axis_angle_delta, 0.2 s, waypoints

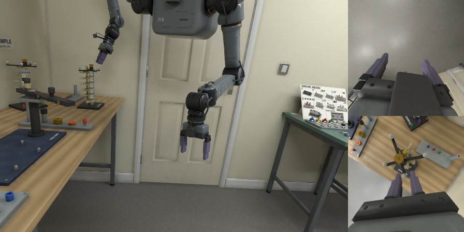R 99 -543 1113, 42 -9 -91, -21 -98 0, 24. L 272 302 841, 0 11 -99, -5 -99 -11, 94. Base. Camera 960 623 1213, -81 -51 -29, -56 82 11

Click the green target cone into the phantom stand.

right position: -0.5 -4.1 1.0; rotation: -0.22 -0.65 -0.73 2.1; gripper: 2.8
left position: 0.0 0.0 0.0
base: 0.0 0.0 0.0
